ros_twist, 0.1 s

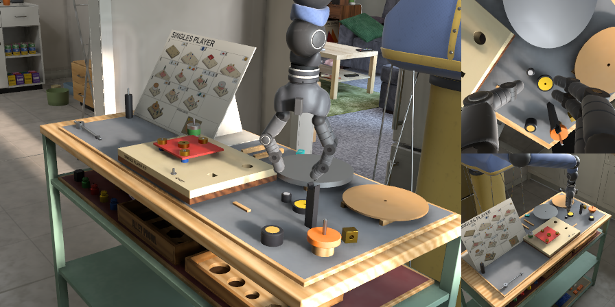R 723 61 98, -1 -1 -100, -58 81 0, 55, tips 0 -39 176, 15 38 178, -15 38 178. Base. Camera 1512 808 500, -60 -73 -33, -78 62 3

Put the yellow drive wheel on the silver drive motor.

twist: {linear: {x: 0.002, y: 0.076, z: -0.126}, angular: {x: 0.00, y: 0.00, z: 0.00}}
gripper: {position: 0.056}
thumb: {thumb_x: 0.000, thumb_y: 0.000, thumb_z: 0.000}
index: {index_x: 0.000, index_y: 0.000, index_z: 0.000}
middle: {middle_x: 0.000, middle_y: 0.000, middle_z: 0.000}
cmd_vel: {linear: {x: 0.000, y: 0.000}, angular: {z: 0.00}}
